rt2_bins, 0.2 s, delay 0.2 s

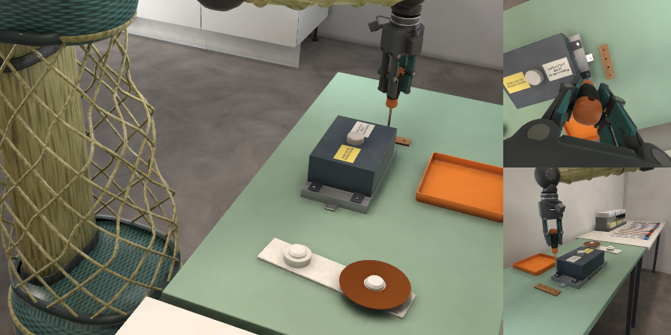R 833 93 1009, 0 1 -100, 56 83 1, 30. Camera 1088 -1362 1701, -32 78 -54, 92 40 3

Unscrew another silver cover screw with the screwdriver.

0 129 128 128 127 127 208 207
